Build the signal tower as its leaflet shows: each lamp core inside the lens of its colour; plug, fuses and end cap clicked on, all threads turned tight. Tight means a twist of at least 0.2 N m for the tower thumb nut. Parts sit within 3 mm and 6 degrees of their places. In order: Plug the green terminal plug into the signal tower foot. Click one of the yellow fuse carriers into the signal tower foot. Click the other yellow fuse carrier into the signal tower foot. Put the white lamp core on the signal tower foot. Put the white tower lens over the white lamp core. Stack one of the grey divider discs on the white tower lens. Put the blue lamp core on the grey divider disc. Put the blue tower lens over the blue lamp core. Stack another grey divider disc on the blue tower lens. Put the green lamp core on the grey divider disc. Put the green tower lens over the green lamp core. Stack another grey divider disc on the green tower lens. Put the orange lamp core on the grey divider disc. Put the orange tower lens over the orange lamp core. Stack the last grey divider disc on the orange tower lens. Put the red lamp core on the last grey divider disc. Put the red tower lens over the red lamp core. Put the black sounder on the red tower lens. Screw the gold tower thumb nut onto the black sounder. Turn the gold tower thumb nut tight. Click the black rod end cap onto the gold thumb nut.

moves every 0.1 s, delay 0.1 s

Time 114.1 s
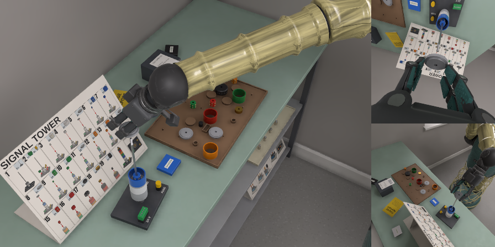C548 R463688430449580532446500416049e607620443

hold
hold
R500507500
R501514500501500500500
R500516501
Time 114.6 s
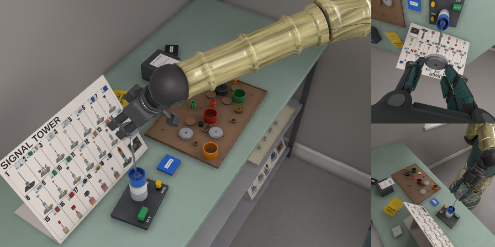C548 R463691430449580532446500416049e606620443

R500514500
R501512500
R501509500
R500504500
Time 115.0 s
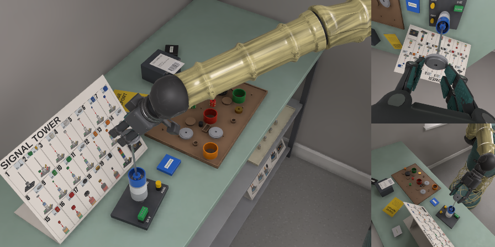C548 R464697430449579533446500416049e605621442

hold
R500500500
hold
R500501500
R500508500e498501501
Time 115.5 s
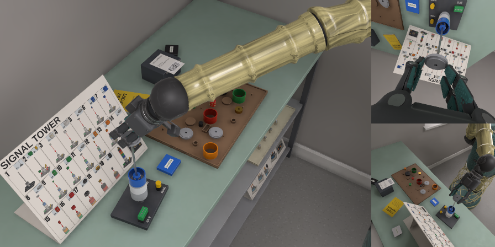C548 R463697430449579533446500416049e605621442

R500517500e496502500
R500527500e494504497
R501535500e492506495
R501540500e490508493
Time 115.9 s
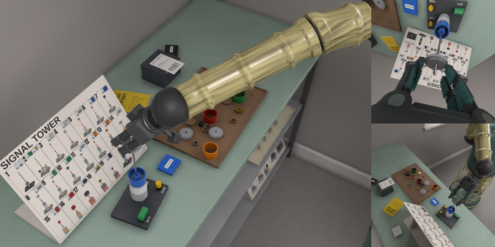C548 R464708430449579533446500416049e603623441

R500542500e489509492
R500541500e487510497
R501539500e486513507
R501532500e488512507
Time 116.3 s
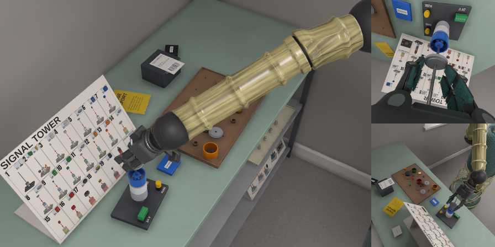C548 R464726430449579533446501416049e597627440

R500525500e491508501
R501516500e494505498
R501511500e497503498
R500505500e499501498
